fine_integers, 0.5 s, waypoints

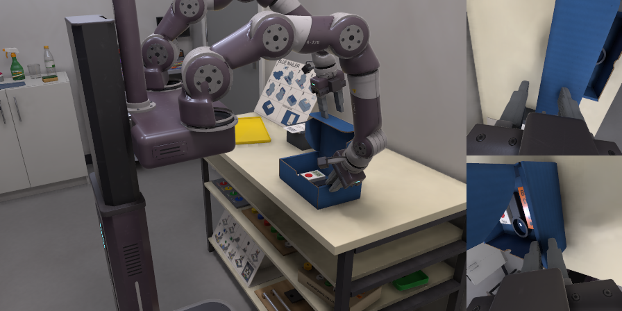R 436 -166 78, 2 61 -80, -4 -79 -61, 14. L 543 -5 242, 22 -1 -97, -97 5 -22, 46. Base. Camera -246 -1017 635, 37 84 -39, 91 -41 -4
43572,-16551,7840,-24902,533,-123,1383,54269,-508,24157,-20528,21531,-2427,4644,0,0,0

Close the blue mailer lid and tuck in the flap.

43558,-16512,7070,-25164,498,-64,1226,48889,-253,19157,-21026,22051,-1345,4644,3,29,1
